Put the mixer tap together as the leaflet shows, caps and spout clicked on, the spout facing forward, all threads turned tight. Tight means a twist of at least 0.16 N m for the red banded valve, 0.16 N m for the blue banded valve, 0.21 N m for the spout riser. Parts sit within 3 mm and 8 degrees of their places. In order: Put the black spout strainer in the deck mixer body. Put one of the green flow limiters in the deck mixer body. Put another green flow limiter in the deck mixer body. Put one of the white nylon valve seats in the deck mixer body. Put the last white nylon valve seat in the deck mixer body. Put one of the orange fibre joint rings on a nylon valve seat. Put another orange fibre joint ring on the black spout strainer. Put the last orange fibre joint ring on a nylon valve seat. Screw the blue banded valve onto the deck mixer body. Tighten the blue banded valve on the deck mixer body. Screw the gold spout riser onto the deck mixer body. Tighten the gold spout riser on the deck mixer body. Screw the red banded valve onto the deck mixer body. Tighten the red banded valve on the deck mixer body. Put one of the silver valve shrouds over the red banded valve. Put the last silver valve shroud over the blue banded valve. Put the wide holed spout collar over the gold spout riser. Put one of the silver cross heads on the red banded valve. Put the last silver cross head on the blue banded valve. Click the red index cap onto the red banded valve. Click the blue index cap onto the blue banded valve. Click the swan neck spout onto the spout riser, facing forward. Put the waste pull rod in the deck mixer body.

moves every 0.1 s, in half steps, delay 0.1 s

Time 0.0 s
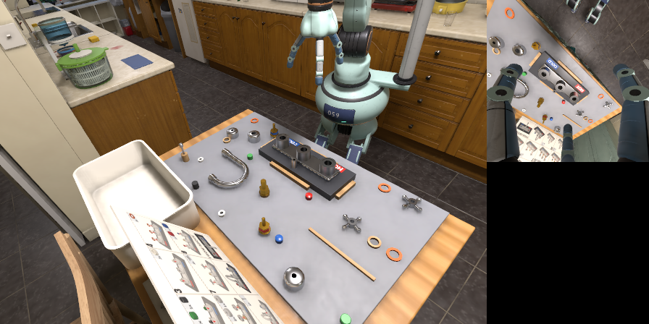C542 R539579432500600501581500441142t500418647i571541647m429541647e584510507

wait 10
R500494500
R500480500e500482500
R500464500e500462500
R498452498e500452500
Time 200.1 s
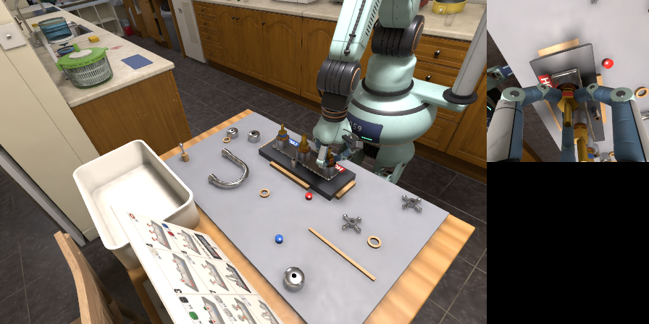C542 R542630389500600501409500541020t500482632i515509632m485509632e576498430

R500498500498616500500
R500498500500614500500
R500498498500614500500
R500498498500614500500
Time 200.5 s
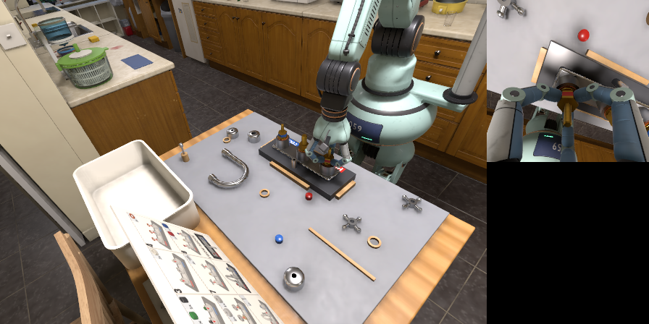C542 R542630389500600500462500593020t500482632i515509632m485509632e576498430

R500498500500614500500
R500498500500606500500
R500498500500566500500
hold
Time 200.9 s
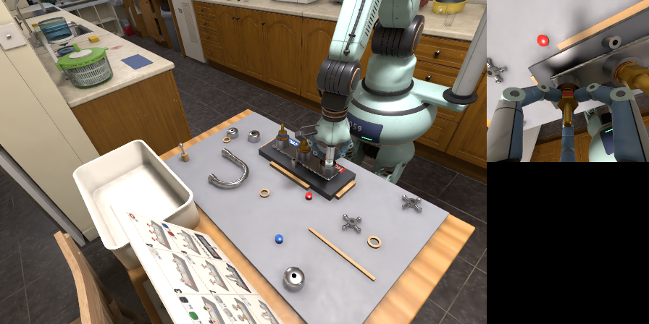C542 R542630389500600500540500592020t500482632i515509632m485509632e576498430

Rt500512493i484489487m516489487
Rt500508495i487491490m513491491
hold
hold
Rt500509495
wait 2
R500496498500498500500t500505498i493495496m507496496
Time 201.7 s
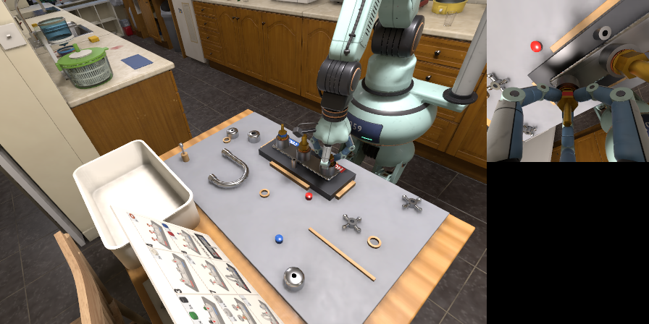C542 R542630389500600500544500590020t500482632i515509632m485509632e576498430

R500496498500496500500t500500499i499500500m501500500
R500498500500496500500t500498500i502501500m498501500
R500498500500494500500t500496499i503502499m497502499
R500500500502492500500t500496500i503501499m497502499
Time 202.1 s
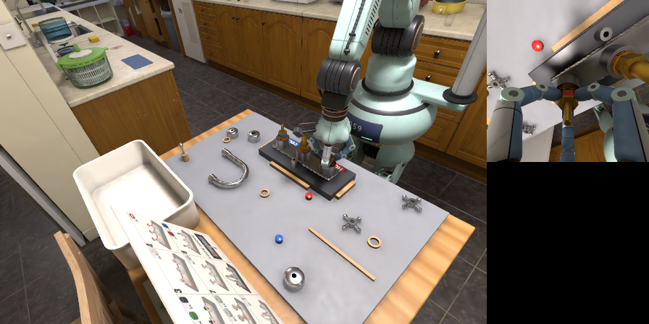C542 R542629389500600500541500591025t500479632i518510632m483510632e576498430

R500500500502484500500
R500500500500446500500i502501500m498501500
R500500500500408500500
R500500500500392500500i501501501
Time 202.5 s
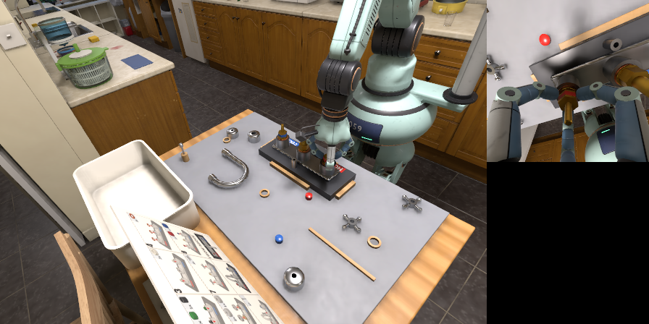C542 R542629389500600500502500600030t500476632i520512632m480512632e576498430

R500500500500388500500m499500501
R500500500500386500500
R500500500500388500500
R500500500500390500500
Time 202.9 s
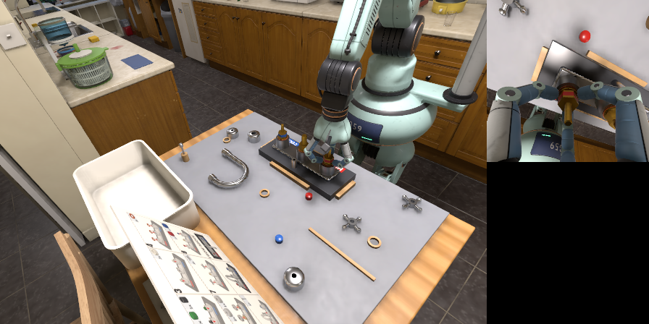C542 R542629389500600500419500559032t500476632i521512633m479512633e576498430

R500500500500390500500
R500500500500386500500
R500500500500388500500
R500500500500390500500
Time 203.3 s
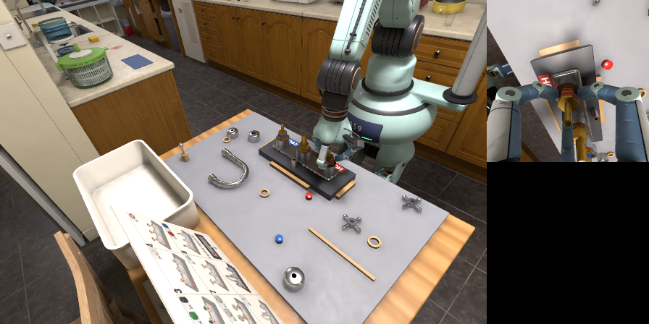C542 R542629389500600500401500487032t500476632i521512633m479512633e576498430

R500500500500388500500
R500500500500386500500
R500500500500388500500
R500500500502388500500
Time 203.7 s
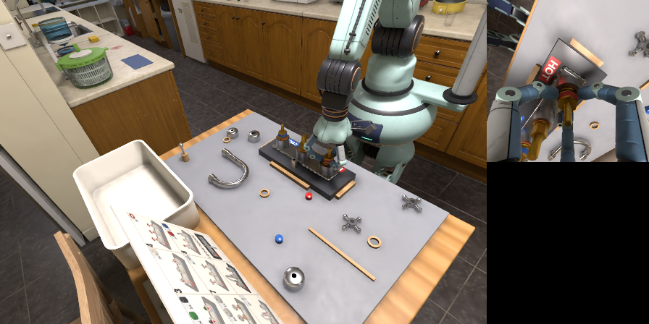C542 R542629389500600500444500417032t500476632i521512633m479512633e576498430

R500500500502386502500
R500500500500388500500
R500500500500388500500
R500500500500390500500
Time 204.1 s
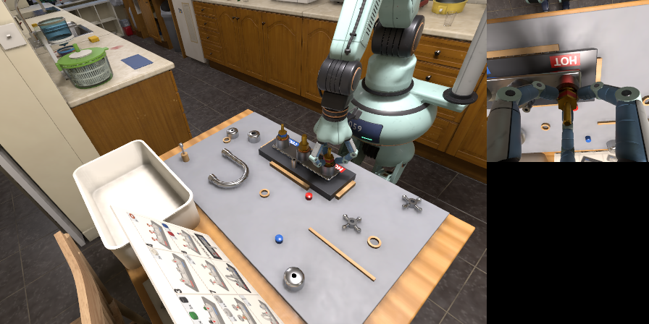C542 R542629389500600500527500404032t500476632i521512633m479512633e576498430

R500500500500388500500
R500500500500388500500
R500500500500388500500
R500500500500388502500
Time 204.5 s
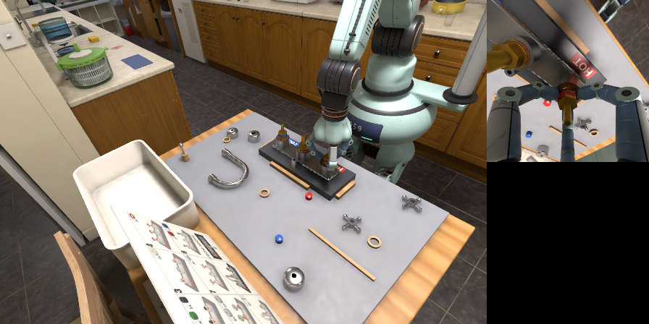C542 R542629389500600500591500458032t500476632i521512633m479512633e576498430

R500500500500396502500
R500500500500438500500
R500500500500480500500
hold
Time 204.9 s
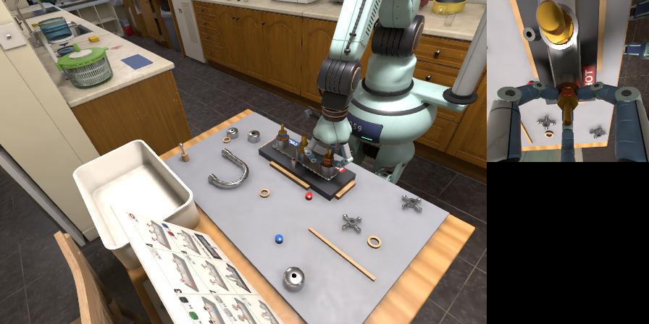C542 R542629389500600500600500507032t500476632i521512633m479512633e576498430

R500500500
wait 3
R500502500
hold
hold
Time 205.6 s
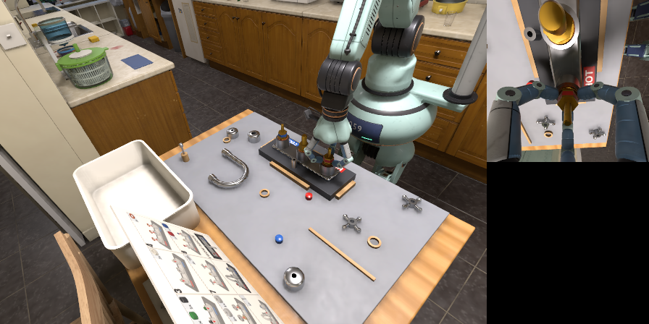C542 R542630389500600500600500506032t500476632i521512633m479512633e576498430

hold
Rt500505501i496497500m505498500
hold
Rt500504500i495497500m505497500
Rt500499500i498499500m505497500
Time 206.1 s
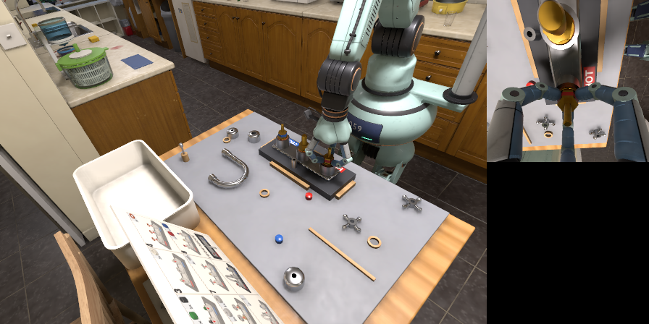C542 R542630389500600500600500506024t500480633i518510633m483510633e576498430

Rt500502497i495497496m505497496
hold
R498502500500524500500t500503498i496498497
R500500500500568500500t500504499i495497498m504497498
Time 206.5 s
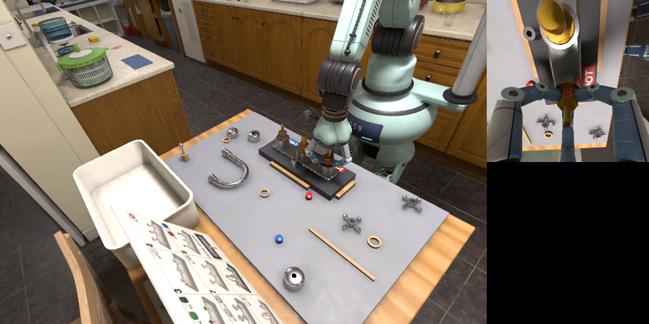C542 R542630389500600500600500492021t500481631i517509632m485510632e576498430

R500498500500600500500i494497498m505496498
R500500500500608500500t500504499i493497497m506496497
R500500500500610500500t500505498i493497496m507495496
R500500500500608498500t500505497i492496495m507495495
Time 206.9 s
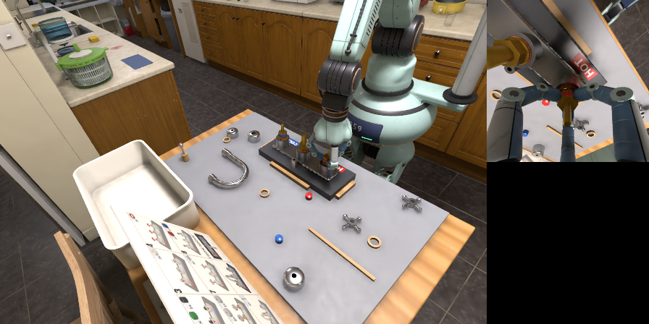C542 R542630389499600500569501428021t500481632i516509632m485509632e576498430

R500500500500608498500t500506497m508494495
R500500502500610500500i491495494m508494494
R500500502500610500500t500507497i490495494m509494494
R500500500498608500500t500507496i490494493m510493493
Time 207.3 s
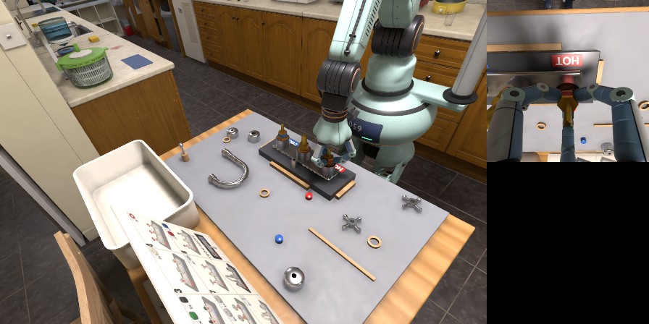C542 R542630389500600501493501400020t500482632i516509632m485509632e576498430

R500500500498610500500
R502500500500610500500t500508495i488493492m511492492
R502500500500610500500
R502500500500608500500t500509495i487493491m513492491
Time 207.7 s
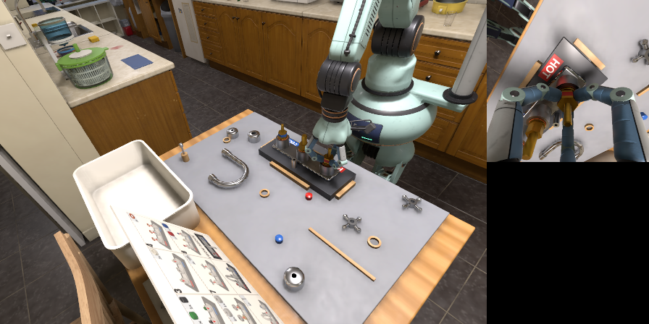C542 R542630389500600500421500438020t500482632i515509632m485509632e576498430

R500500500500608500500
R500500500500610500500t500510494i487491490m514491489
R502500500498608500500
R502500500498608500500t500511493i485491489m515490488
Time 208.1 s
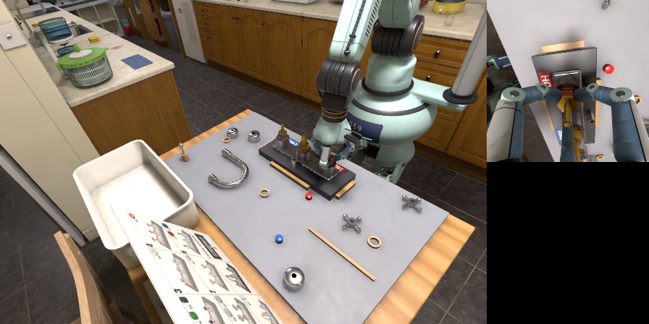C542 R542630389500600500401500517020t500482632i515509632m485509632e576498430

R500500500500608500500
R500500500500610500500t500512493i484490488m516490487
R502500498500590500500t500512492i484490487m517489486
R502500498500560500500t500513492i483489486m518489486
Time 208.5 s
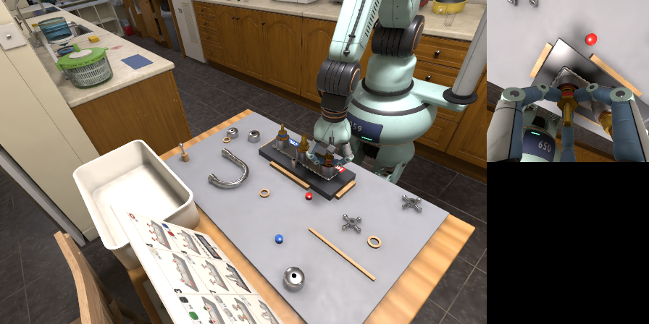C542 R542630389500600500442500581020t500482632i516509632m485509632e576498430

R500500498500538500500
R500500498500530500500t500514491i481489485m518488484
R500500498500530500500
R500500498500530500500
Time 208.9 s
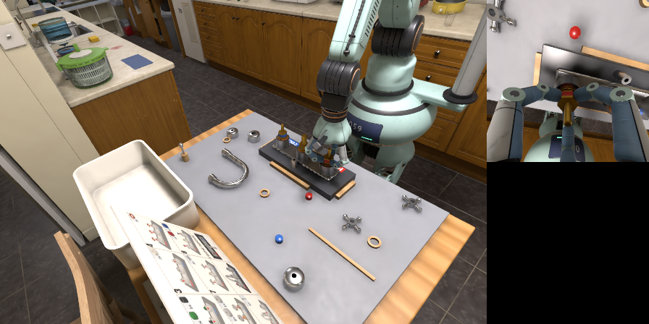C542 R542630389500600500468500595020t500482632i516509632m485509632e576498430

R500500498500526500500
R500500498500518500500
R500500498500512500500
R500500498500512500500
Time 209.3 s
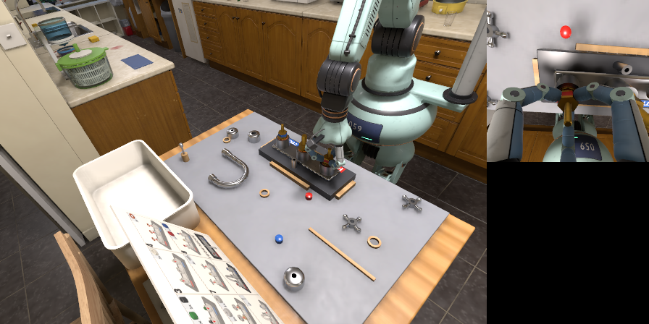C542 R542630389500600500479500598020t500482632i517508632m486510632e576498430

R500500498500512500500
R498500498500512500500
R500500500500496500500i479489484m517486484
R500500500500492500500
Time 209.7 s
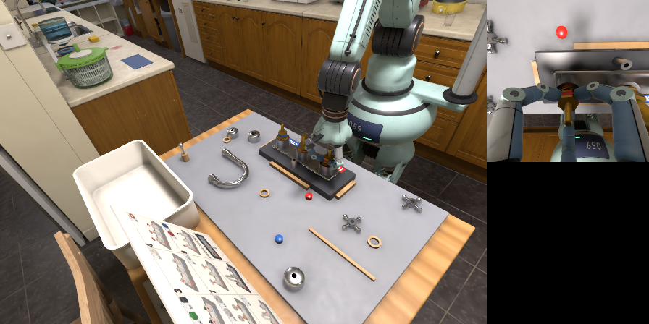C542 R542630389500600500482500598020t500482632i517508632m486510632e576498430

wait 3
Rt500509495i486493491m511491491
R500498500t500502499i497499499m502498499
Rt500498500i501501500m499501500
R500494500500498500500t500496500i503502500m497502500
R500482500500480500500t500492500i506504500m492504500
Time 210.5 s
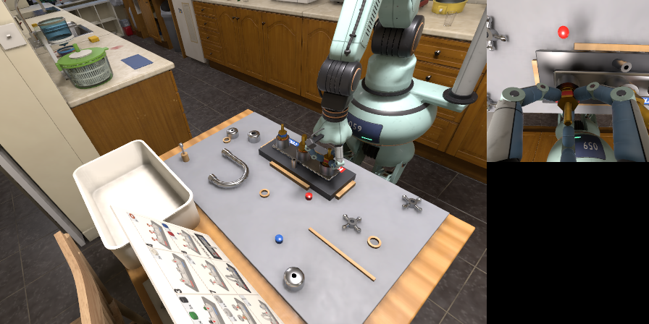C542 R542630389500600500481500598023t500480633i518509633m485511633e576498430

R500470500500460500500t500490500i509506500m489505500
R500462500500446500500t500494500i506504500m492503500
R500458498500440500500m496501500
R500458500500438500500i500501500
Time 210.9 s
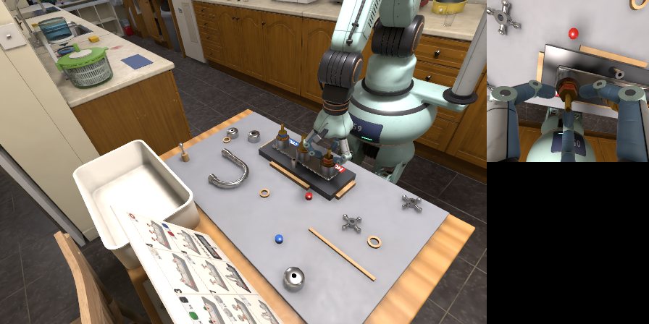C542 R542622389499600500446500584042t500471632i526514633m475515633e580495434

R500458500500438500500
R500458500500438500500
R500462500502444500500
R500478500502466500500
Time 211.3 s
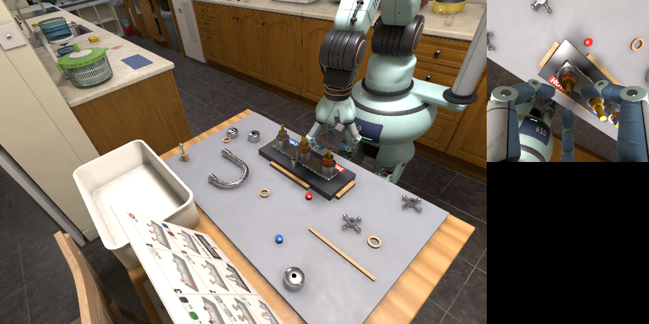C542 R542613389499600500416500555042t500471632i525515633m475515633e584492439

hold
hold
hold
Rt500494506i505503506m495503506
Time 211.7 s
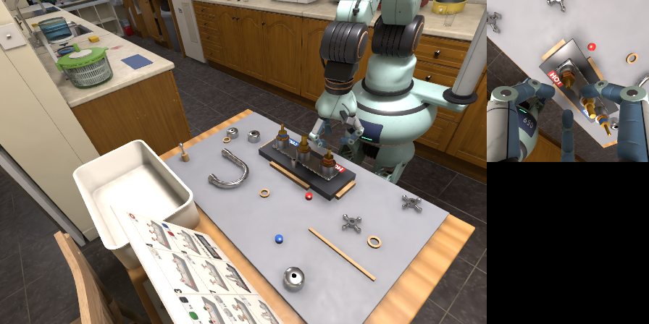C542 R542612389499600500411499546042t500471632i525515633m475515633e584491439

R500498500t500481513i519511514m481511514
Rt500460514i530517514m470518514
Rt500458508i535520508m465520508
Rt500470501i525514501m475514501
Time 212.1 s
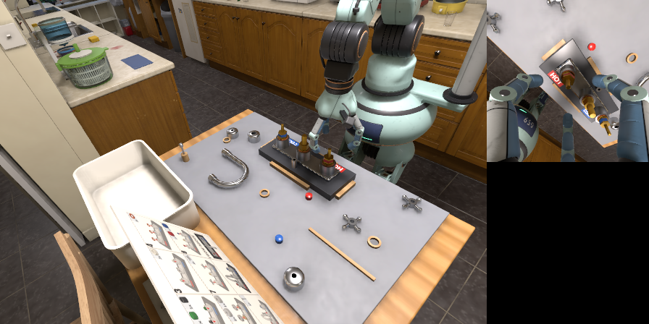C542 R542611389500600500412499547126t500427649i561535649m439535649e584491439

Rt500485498i516509498m484509498
hold
hold
R494500486498494500500t500505500i495497500m505497500
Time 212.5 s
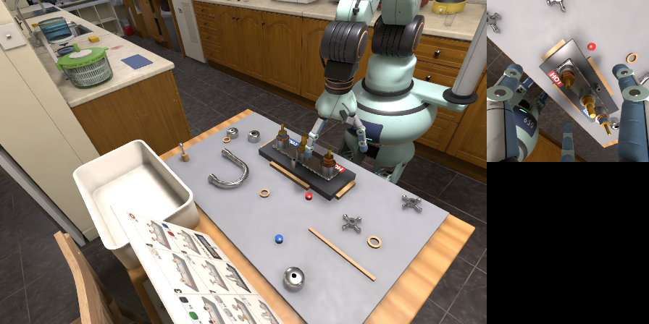C542 R542611389500600500412499547142t500418647i571541647m429541647e584491439

R487500470498490500500t500513500i490494500m510494500
R481504458500486500500t500512500i491495500m510495500
R479510450498480500500t500509499i491495499m509495499
R475516442496474502500t500506499i491495499m509495499
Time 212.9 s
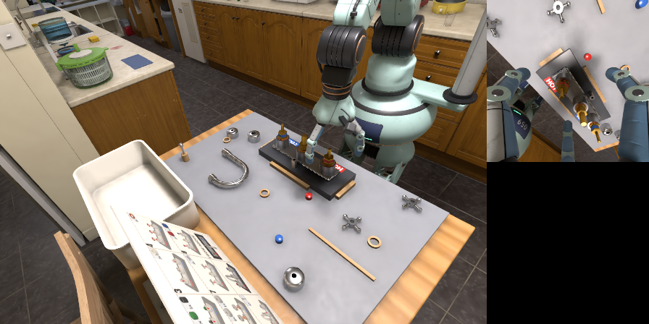C542 R539612380500600499407500536121t500432647i559534647m441534647e580495434

R471518435496472504500t500505500i491495500m509494500
R471520431498472504500t500505500i490494500m510494500
R471522429498470502500t500507500i490494500m511494500
R469524429496470502500t500508500i490494500m510494500
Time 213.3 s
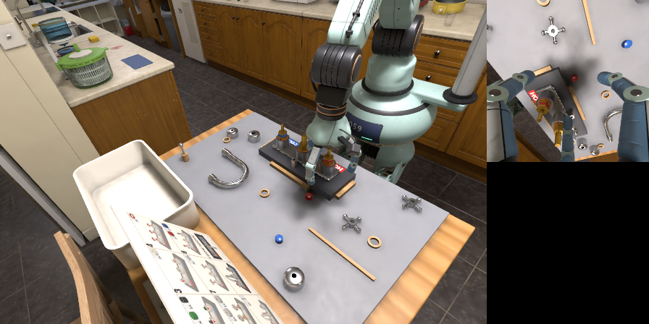C542 R532617365499600498401499515097t500439647i547527647m453527647e574503423

R469524429496470504500t500508500i490494500m510494500
R469524429496470504500t500508500i490494500m510494500
R469524427496468504500t500508500i495497500m504498500
R469524427496468506500t500508500i495498500m504498500
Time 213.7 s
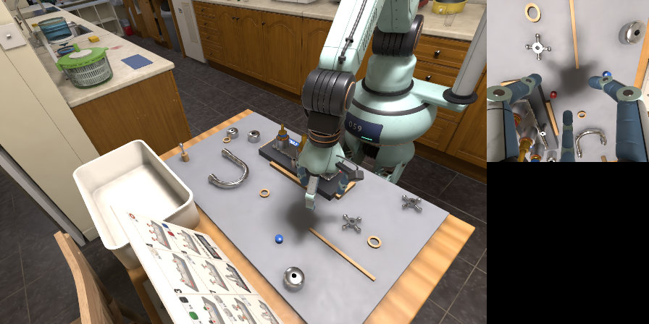C542 R525622349497600495400497491073t500450647i536521647m464521647e569514413

R469524429496470506500t500512500i496498500m503498500
R469524429496470504500t500502500i495497499m505497499
R469524427498470504500t500510498i484491496m516491496
R469524429498470506500t500503499i496498499m504498499
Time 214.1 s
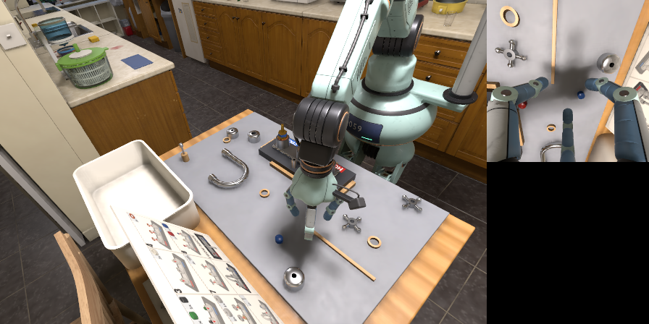C542 R517627333496600493405494468057t500458646i529517646m471517645e564528403

R471524435496472506500t500514497i489493496m512493496
R475524442496474504500t500500501i508504502m492504502
R477522446498478504500
R481518454498480504500
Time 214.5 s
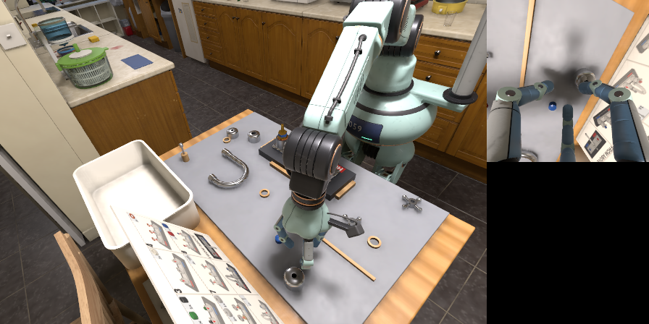C542 R511632320495599491414491450053t500464646i529516646m471516646e561545395

R485518462498484504500
R488518472498488502500m499501500
R490518480498492502500
R494510490
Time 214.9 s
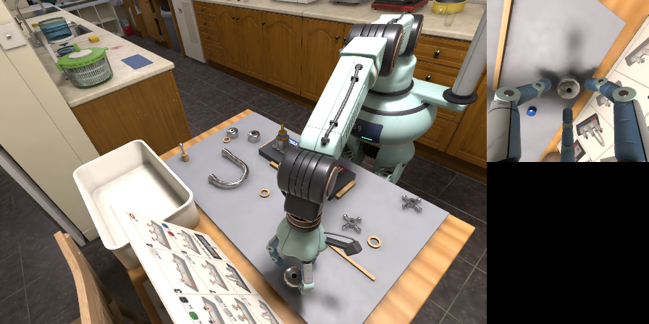C542 R508636314494599490419489442059t500462646i532518647m467519646e559558391

hold
hold
hold
R494516502
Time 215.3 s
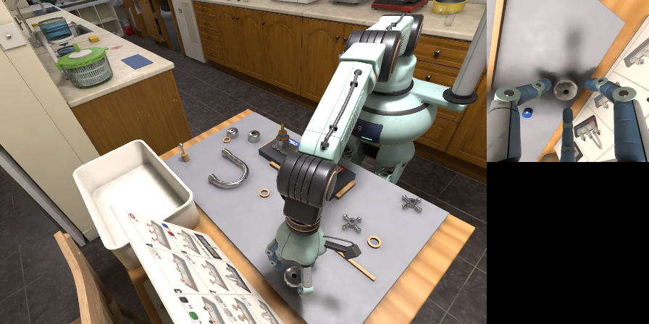C542 R508637313494599489420489442059t500462646i533518647m467519646e559559391

R490532504
R492536504
R496528502
R500516500
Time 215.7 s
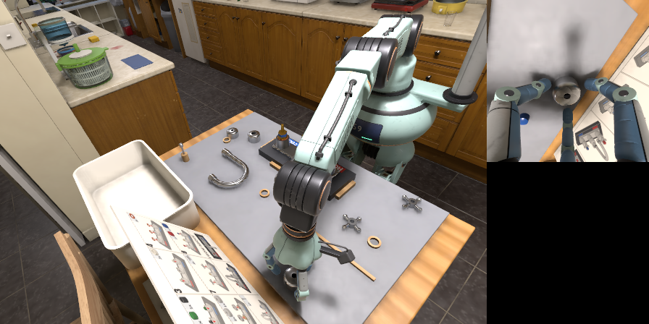C542 R507643314494599489419489442059t500462646i533518647m467519646e558563391

hold
hold
hold
Rt500505500i496498500m504498500
hold
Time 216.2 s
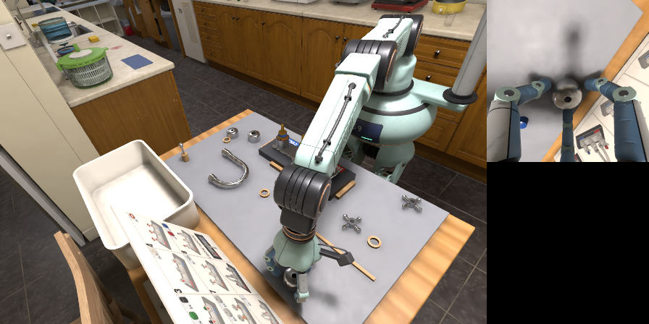C542 R507644314494599489419489442057t500463646i532518647m468518646e558563391

Rt500505500i496498500m504498500
Rt500505500i496498500m504498500
Rt500505500i496498500m504498500
Rt500505500i496498500m504498500
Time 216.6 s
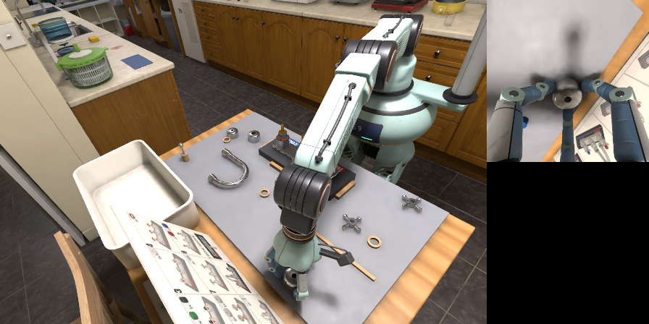C542 R507644314494599489419489442045t500470647i527515647m473516646e558563391

Rt500499500i496498500m504498500
Ri499499500m499500500
Rt500505498i495497498m505497498
Rt500510497i490494496m510494496
Rt500513496i486492494m514492494
hold
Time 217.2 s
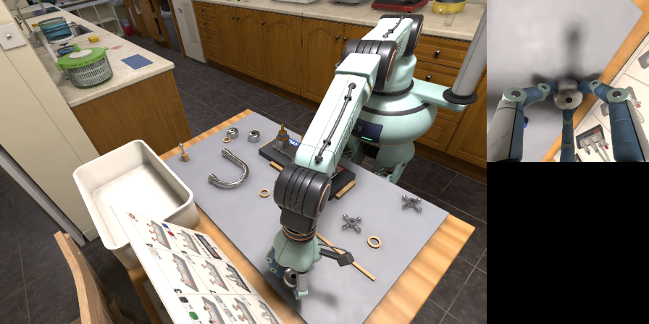C542 R507644314494599489419489442040t500472646i524514646m475514646e558564391

R500494504
R502482508500498500500
R508472518500492500500
R515468534500484500500
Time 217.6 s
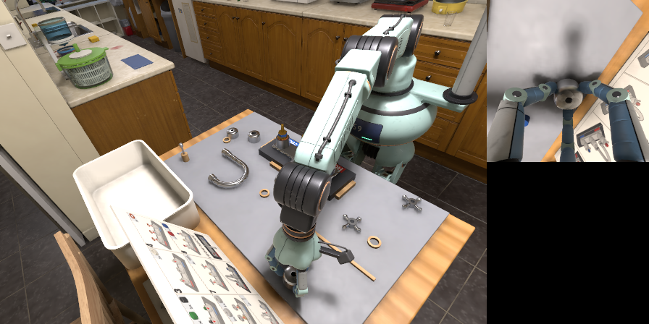C542 R507642315494599489420488441040t500473646i524514646m475514646e559556392

R523466550502478500500
R531464567502474500500
R535462577502470500500
R537460585502466498500
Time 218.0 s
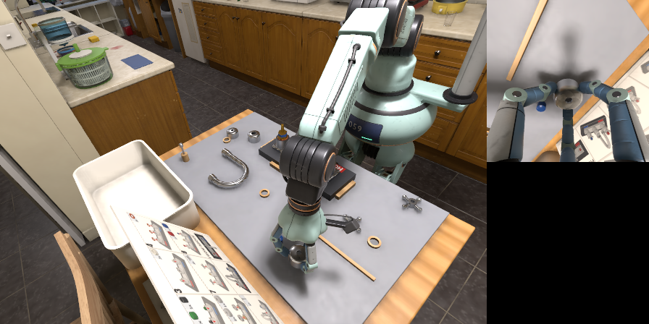C542 R514633329495599489435488425040t500473646i524514646m475514646e562533401

R539460587502466498500
R539460585504466498500
R539458587504464498500
R537460587502466498500
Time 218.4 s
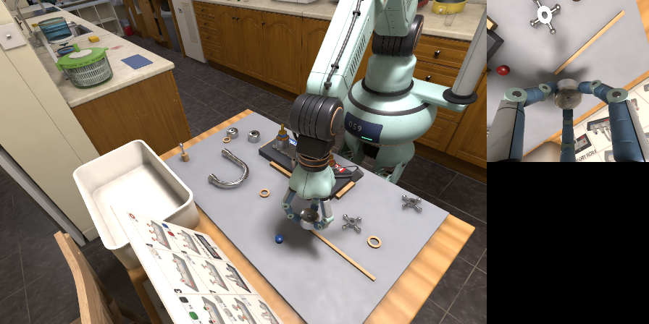C542 R522625346498599489454489412040t500473646i524514646m475514646e567514413

R539460587502466498500
R539460585502464498500
R537458585502464498500
R537460585500466500500
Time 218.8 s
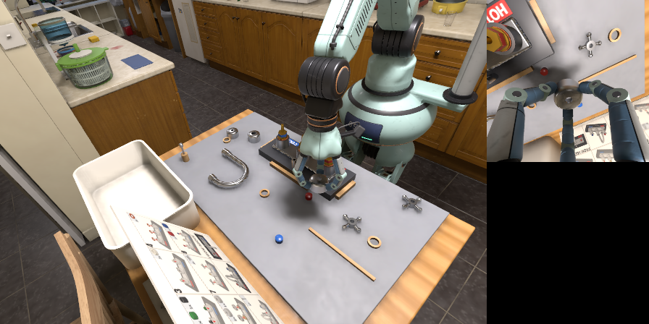C542 R532615367502599489482489402040t500473646i524514646m475514646e574500428

R537464583500466500500
R535468579502468498500
R529486567502472498500m514493495
R523514550500476498500
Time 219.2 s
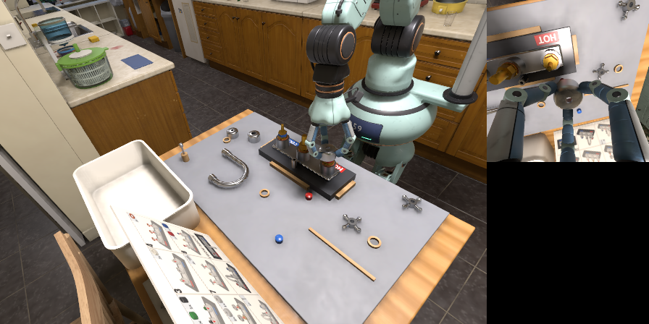C542 R540609384505599489506488401040t500473646i524514646m475514646e582492440

R513532530500482498500
R506536514502486500500
R502528506502492500500
hold
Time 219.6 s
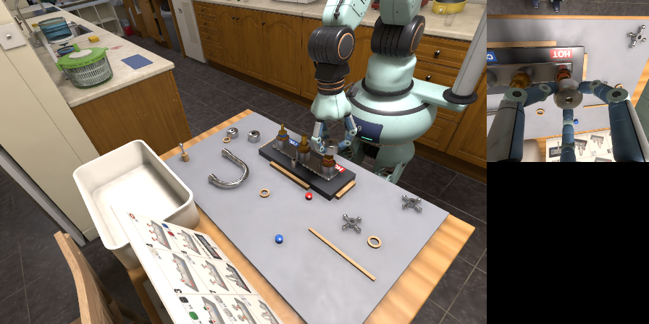C542 R542616389506599489516488402040t500473646i524514646m476515646e581492439

R500502500
hold
hold
R500502500
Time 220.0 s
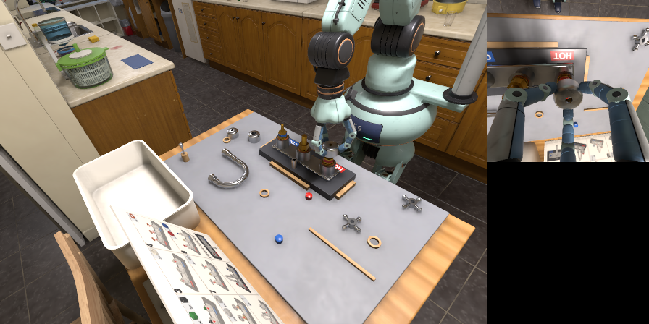C542 R542617389507599490516489402040t500473646i524514646m476515646e580493439

R498504502
R498508502
R500510502
R500510500
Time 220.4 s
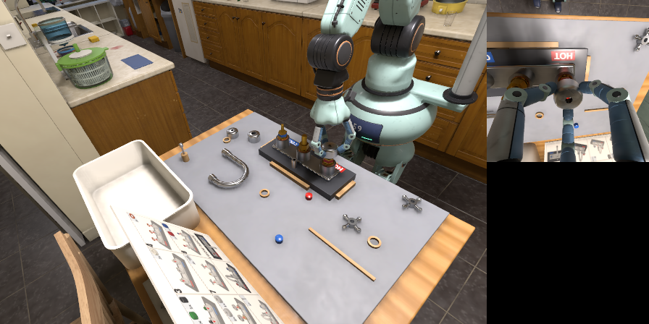C542 R542619389507599490516489402040t500473646i524514646m476515646e580493439

R500506500
R500504500
R500506500
R500508500i486493495m513493495
